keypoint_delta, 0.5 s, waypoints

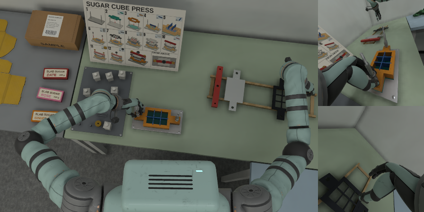R 577 1115 407, 0 100 0, 98 0 -19, 54, tips 13 6 105, 18 72 106, 4 73 105. L -92 1179 328, 26 91 -33, -79 0 -62, 13, tips 13 -26 104, 20 -51 105, 5 -51 105. Base. Camera 1234, 0 96 29, 100 0 0

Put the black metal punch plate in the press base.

R500500500504500500496500501t500500500i500500500m500500500 L500500500487500490513500510t500508500i500491500m500492500 B500500500
